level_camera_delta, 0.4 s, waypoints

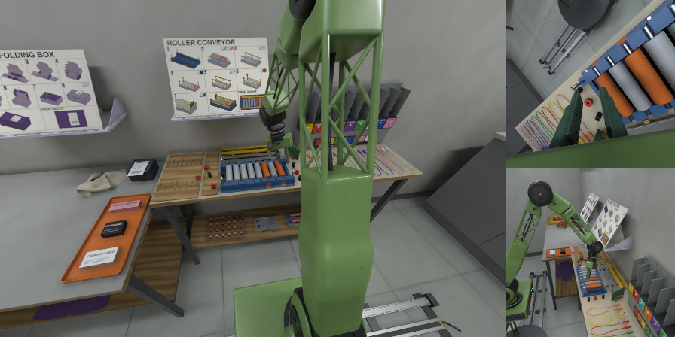R 151 520 626, 29 93 -23, -90 34 27, 29. Base. Camera 627, 0 66 75, 100 0 0

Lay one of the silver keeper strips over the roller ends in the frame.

R470498498491541529500 B500500500
